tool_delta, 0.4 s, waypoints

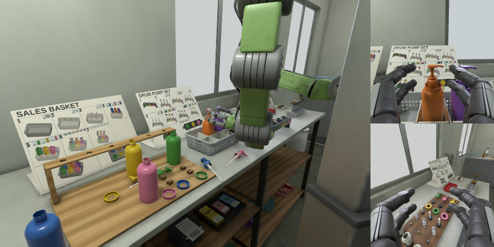R 403 133 1154, 14 24 96, 99 0 -14, 68, tips 18 -42 147, 18 42 147, -18 42 146, -18 -42 147. L 149 267 971, -68 -17 71, 72 4 69, 65, tips 18 41 147, 18 -41 147, -18 -40 146, -18 41 146. Base. Camera 1276, 0 31 95, 100 0 0

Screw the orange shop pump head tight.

R500500500500500500501i500500500m500500500r500500500 L543497500493477472500t500500500i500500500m500500500r500500499 B500500500
